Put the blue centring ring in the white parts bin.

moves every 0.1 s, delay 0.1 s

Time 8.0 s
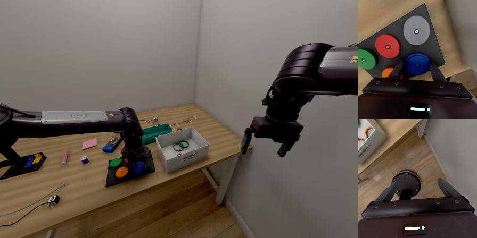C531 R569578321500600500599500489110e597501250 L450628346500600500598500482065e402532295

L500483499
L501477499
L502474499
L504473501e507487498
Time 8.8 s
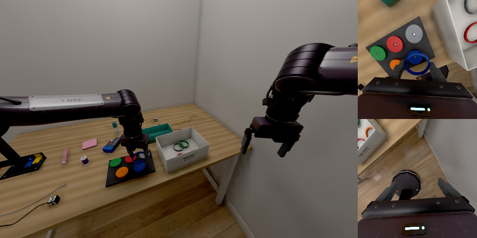C531 R569578321500600500599500489110e597501250 L454610348500600500598500482065e406524293

hold
hold
hold
hold
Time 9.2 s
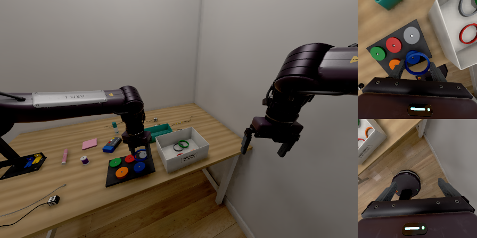C531 R569578321500600500599500489110e597501250 L455609348500600500598500482065e406523293

L506495501500498500500
L514489504500495500500
L523484507500493500500e525490508
L531482510500492500500e535485508
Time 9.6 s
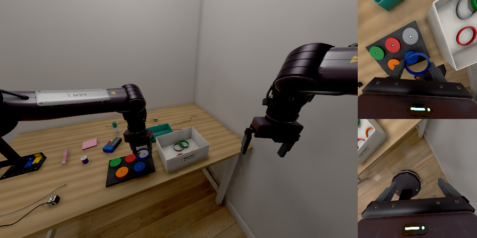C531 R569578321500600500599500489110e597501250 L458606349500600500599500486065e409523294

L539483513501492500500e542489511
L545486515501491500500e546496514
L547493515500491500500e549503516
L546498516500491500500e550508514
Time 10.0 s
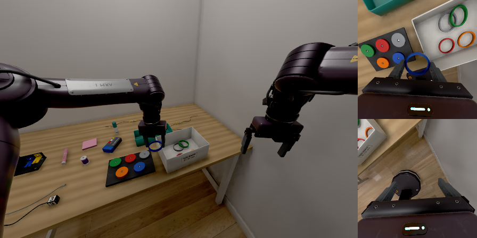C531 R569578321500600500599500489110e597501250 L474599355500600500600500499065e426518299

L543502515501491499500e548511511
L539502512501492499500
L529502509500494500500
L519502506500495500500
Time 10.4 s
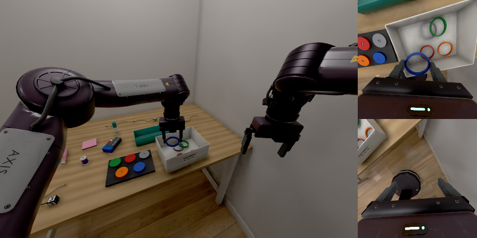C531 R569578321500600500599500489110e596501250 L495600362500600500599500513065e450522303

L508501502
L501500500
hold
hold
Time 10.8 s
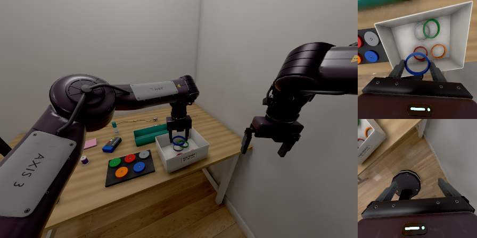C531 R569578321500600500599500489110e596501250 L499600364500600500599500516065e453524303

hold
hold
L498499498
L497500498
